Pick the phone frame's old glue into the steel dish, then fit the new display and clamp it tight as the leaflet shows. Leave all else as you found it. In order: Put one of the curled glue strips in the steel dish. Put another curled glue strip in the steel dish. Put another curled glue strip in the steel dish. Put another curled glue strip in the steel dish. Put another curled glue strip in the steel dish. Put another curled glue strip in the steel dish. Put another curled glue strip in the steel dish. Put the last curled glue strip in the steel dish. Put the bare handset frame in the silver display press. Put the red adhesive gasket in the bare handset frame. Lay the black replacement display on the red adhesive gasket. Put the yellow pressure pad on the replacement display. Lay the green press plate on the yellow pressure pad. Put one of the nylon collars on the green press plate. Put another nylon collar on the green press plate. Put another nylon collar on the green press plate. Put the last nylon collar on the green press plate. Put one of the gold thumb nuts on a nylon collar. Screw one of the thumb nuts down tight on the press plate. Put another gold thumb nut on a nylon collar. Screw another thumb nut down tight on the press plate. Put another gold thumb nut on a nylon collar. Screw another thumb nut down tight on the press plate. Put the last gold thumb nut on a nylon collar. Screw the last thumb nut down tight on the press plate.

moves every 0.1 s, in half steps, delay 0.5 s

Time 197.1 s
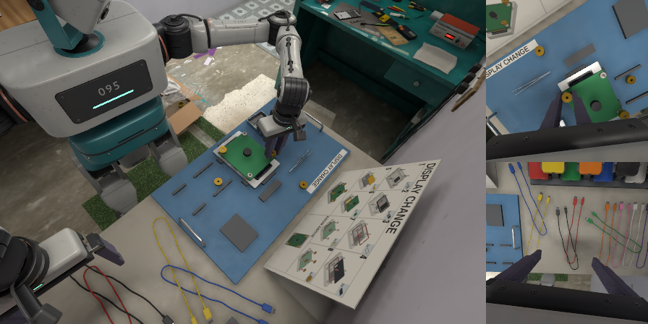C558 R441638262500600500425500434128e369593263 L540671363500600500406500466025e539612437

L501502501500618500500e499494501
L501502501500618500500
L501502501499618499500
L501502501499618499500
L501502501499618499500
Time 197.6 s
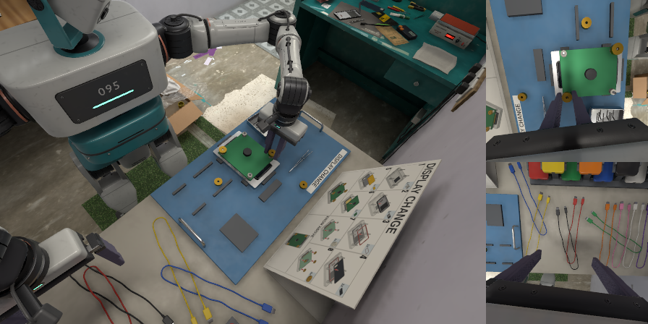C558 R441639262500600500425500434128e369593263 L540671363500600500428500570025e539612438

L503502500499618499500
L503502500499618499500e499496501
L501502499499616499500
L501502499499608499510
L501502499500570500506
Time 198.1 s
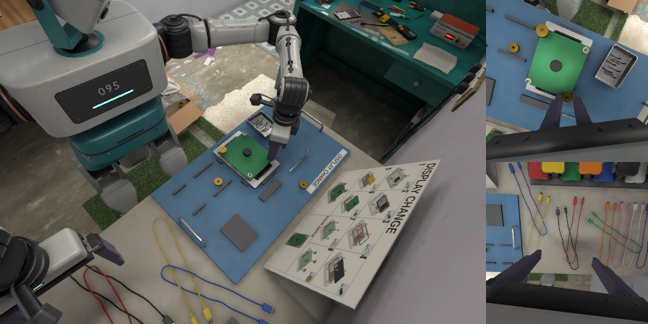C558 R441639262500600500425500434128e369593263 L540671363499600500532500595025e539612438

L501502499500526500500
hold
hold
hold
hold
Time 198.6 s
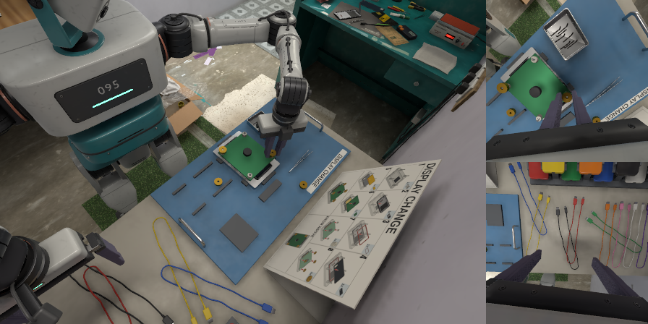C558 R441639262500600500425500434128e369593263 L540671363500600500598500520025e539612438

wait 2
L500498500500450500500
L500498500500400500500
Re500502500 L499500501500384500500e500494503
L499502501500382500500
L500500500500382500500
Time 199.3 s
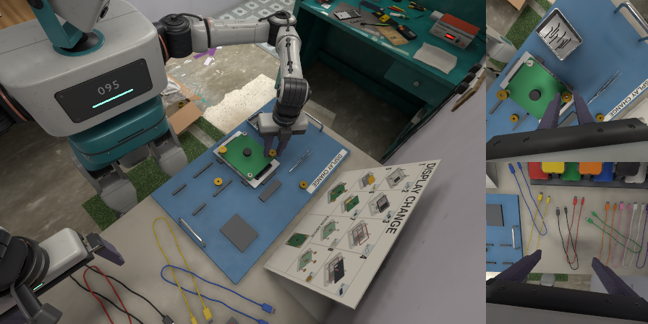C558 R441638262500600500425500434128e369593263 L540672363500600500599500516031e539612437

L501500499500382500500
L501500499499382501500
L500500500500382503500e499496501
L499500501501382501500
L500500500500382500500
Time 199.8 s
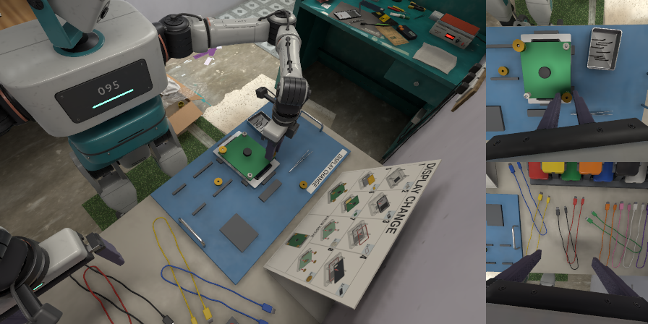C558 R441638262500600500425500434128e369593263 L540672363500600500547500588031e539612438

L500500500500382500500
Re499500501 L500500500501382501500e500494497
L500500500501382501500
L500500500500382500500
L500500500500382500500
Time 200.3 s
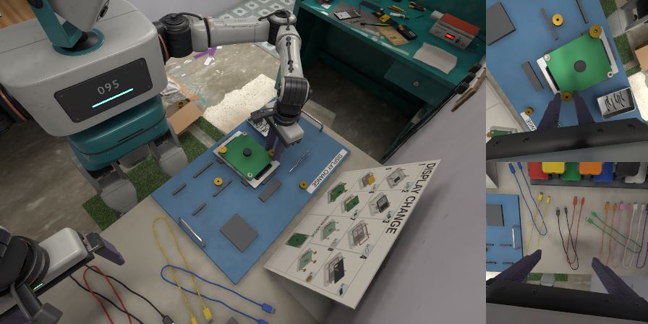C558 R441638262500600500425500434128e369593263 L540672363500600500441500580031e539612438

L500500500501382501500
L500500500501382501500e500496500
L500500500500382500500
L500500500500382500500
L500500500500380500500e499496501
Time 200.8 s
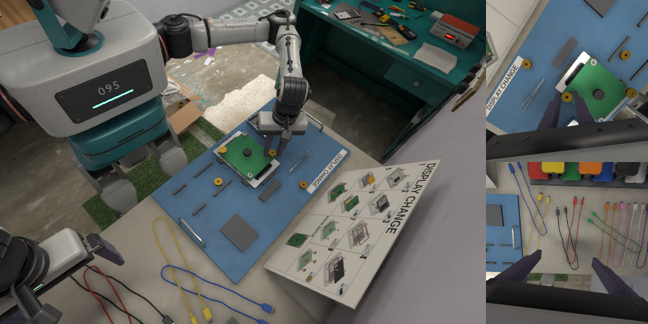C558 R441639262500600500425500434128e369593263 L540672363500600500402500481031e539611438

L500500500500380500500
L500500500499382501500
L500500500500382503500
L500500500501382501500
L499500499500382500500e500496500
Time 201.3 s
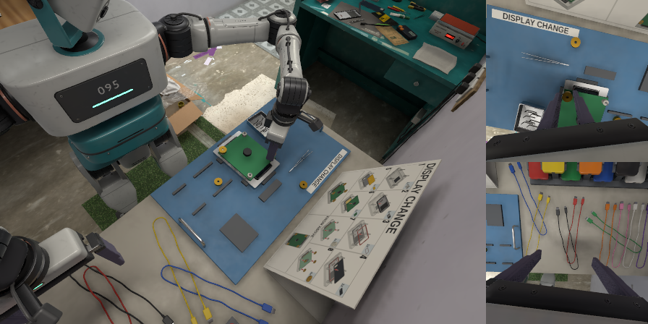C558 R441639262500600500425500434128e369593263 L540672363500600500474500403031e539611438

L499500499500390500484
L500500500500432500500
L501502501500476500500
hold
hold
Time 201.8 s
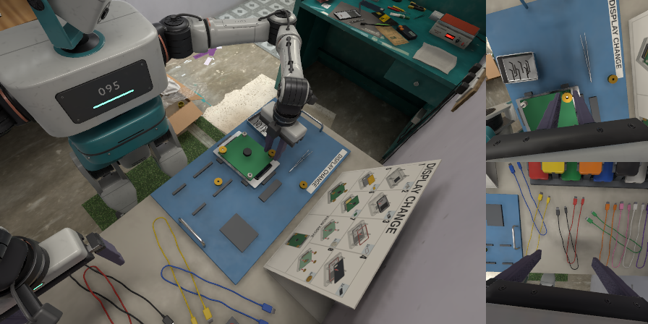C558 R441638262500600500425500434128e369593264 L540672363500600500576501435031e539611438

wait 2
L500500500500550500500
L500500500500600500500e500498500
L500500500500616500500
L500500500499618499500
L500500500499618499500
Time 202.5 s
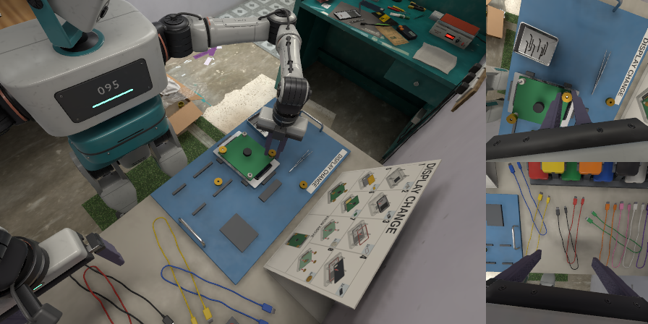C558 R441639262500600500425500434128e369593263 L540672363500600500596500472024e539611438

L500500500500618500500e499498501
L500500500500618500500
L500500500500618500500
L500500500499618499500
L500500500499618499500e499498501
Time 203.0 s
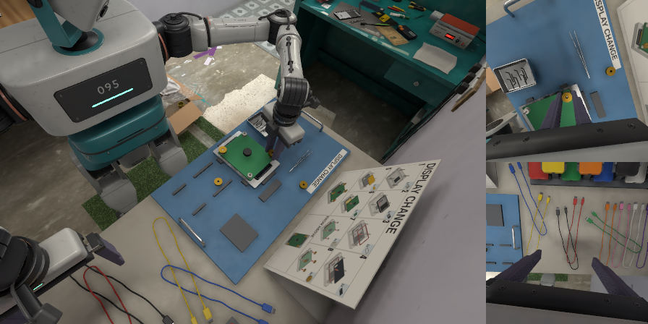C558 R441639262500600500425500434128e369592263 L540672363500600500546500411024e539611438

L500500500500618500500
L500500500500620500500
L500500500499620499500
L500500500499618499500e499496501
L500500500499618499500
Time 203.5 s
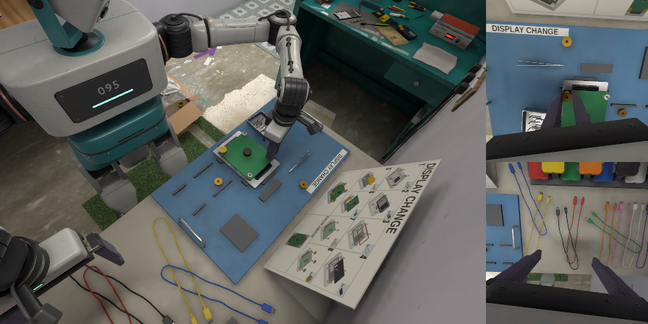C558 R441639262500600500425500434128e369593263 L540672363500600500440500420024e539612438

L500500500499618499500
L500500500499618499500
L500500500499618499500
Re499500501 L500500500499618499500e499496501
L500500500499618499500
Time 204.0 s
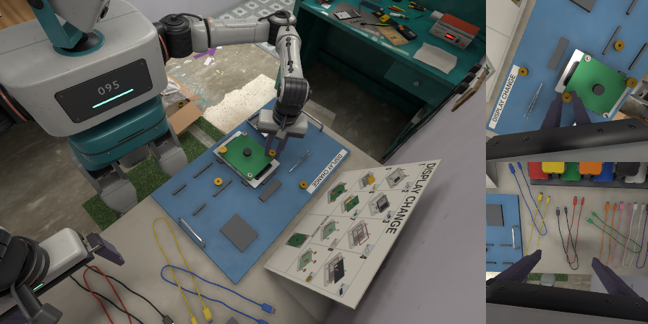C558 R441638262500600500425500434128e369593263 L540672363499600500402499520023e539611438

L500500500499618499500
L500500500499618499500
L500500500499620499500e499498501
L500500500500620500500
L500500500500618500500
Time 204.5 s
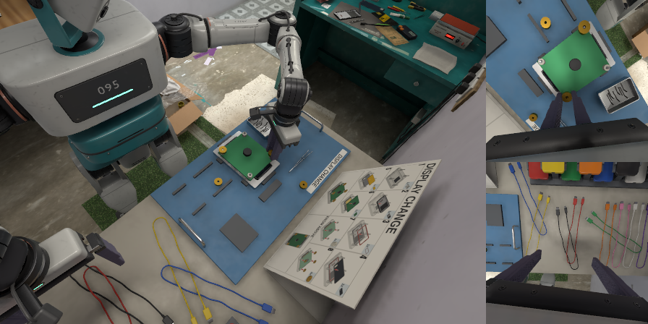C558 R441639262500600500425500434128e369592263 L540672363499600500476500597023e539612437

L500500500499610501510
L500500500499568501508
L500500500500524500500
hold
hold
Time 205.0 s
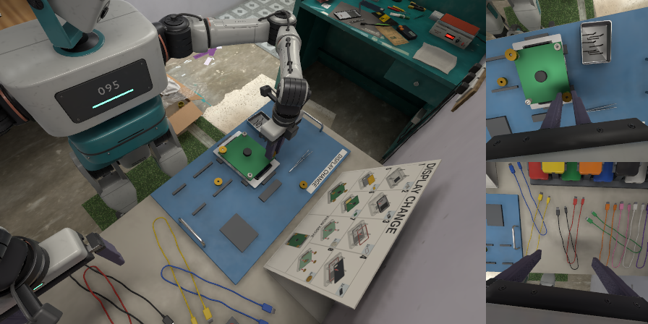C558 R441638262500600500425500434128e369592264 L540672363500600500577500563023e539612437

hold
hold
hold
L500500500500450500500e499494501
Re501506499 L500500500500400500500
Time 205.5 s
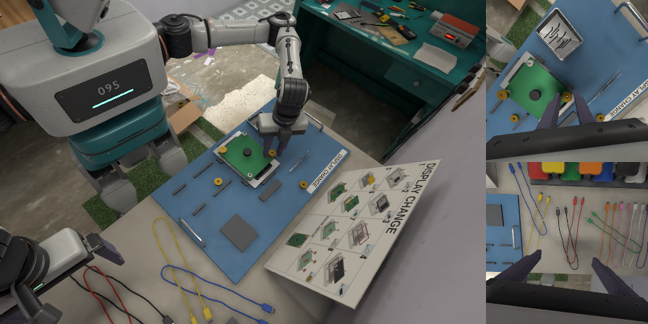C558 R441639262500600500425500434128e369592264 L540672363500600500599500515033e539613437

L500500500500384500500
L500500500500382500500e499498501
L500500500500382500500
L500500500500382500500
L500500500501382501500e499498501
L500500500501382501500
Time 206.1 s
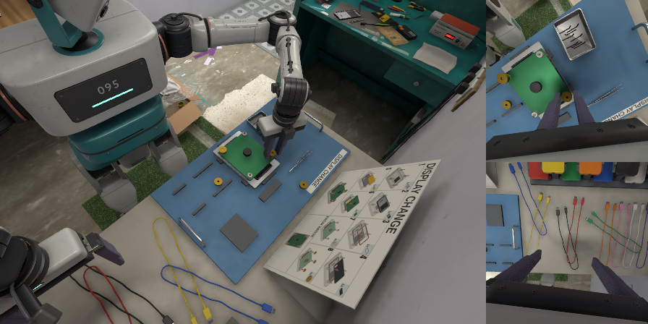C558 R441638262500600500425500434128e369593263 L540672363500600500586500550031e539612438

L500500500500382500500
L500500500500382500500
Re500502500 L500500500500382500500e500494500
L500500500501382501500
L500500500501382501500
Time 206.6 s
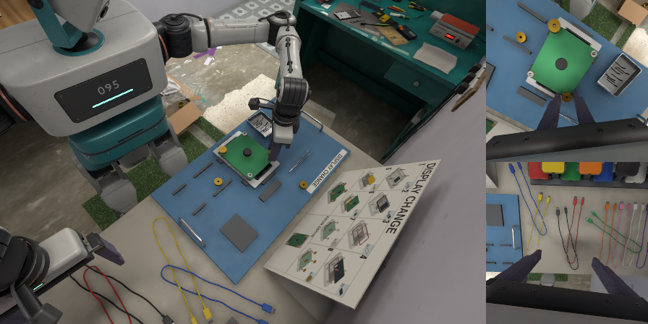C558 R441638262500600500425500434128e369593263 L540672363500600500492500600031e539612438

L500500500500382500500
L500500500500382500500e499496501
L500500500500382500500
L500500500500382500500
L500500500501382501500
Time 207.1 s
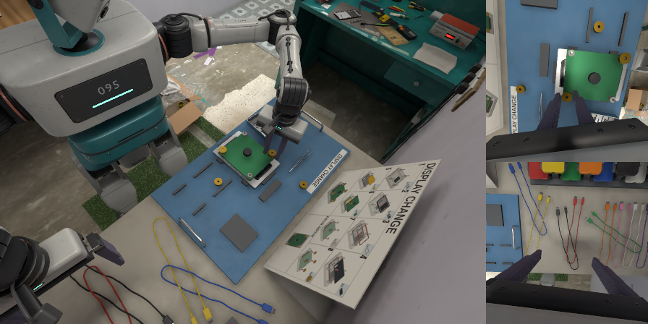C558 R441639262500600500425500434128e369593263 L540672363500600500407500536031e539611438

L500500500500382503500e499494501
L500500500499382501500
L500500500500382500500
L500500500501382501500
L500500500501382501500
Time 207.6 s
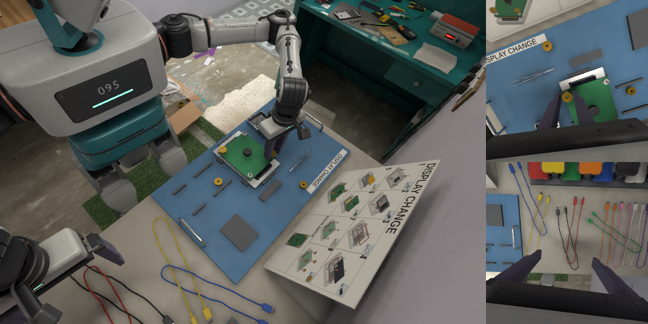C558 R441639262500600500425500434128e369593263 L540672363500600500427500432031e539611438

L500500500500382500500e499494501
L500500500500382500500
L500500500500390500484
L500500500500430500500
L500500500500474500500
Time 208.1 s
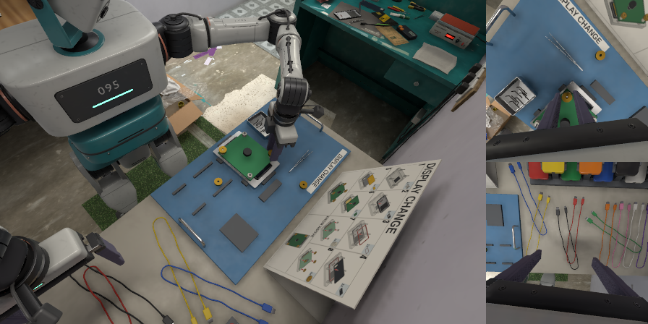C558 R441638262500600500425500434128e369593263 L540672363500600500530500405031e539611438

hold
hold
hold
hold
L500500500500550500500
